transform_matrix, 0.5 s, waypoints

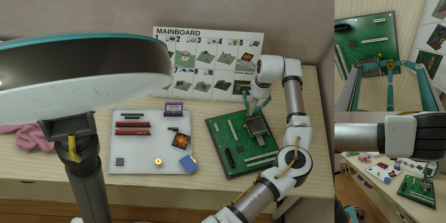R 691 -384 70, 0 0 -100, 98 -20 -1, 20, tips 0 -16 199, 14 9 199, -14 8 200. Base. Camera -144 -150 1472, 48 6 -88, 17 -99 3
matrix: 0.204 0.979 -0.005 0.691 0.979 -0.204 0.003 -0.384 0.002 -0.006 -1.000 0.070; gripper: 0.020; thumb: 0.000 -0.016 0.199; index: 0.014 0.009 0.199; middle: -0.014 0.008 0.200
base: 0.000 0.000 0.000

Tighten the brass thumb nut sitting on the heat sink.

matrix: 0.673 0.740 -0.004 0.691 0.740 -0.673 0.007 -0.383 0.002 -0.007 -1.000 0.071; gripper: 0.004; thumb: 0.000 -0.007 0.196; index: 0.003 0.001 0.194; middle: -0.002 0.000 0.195
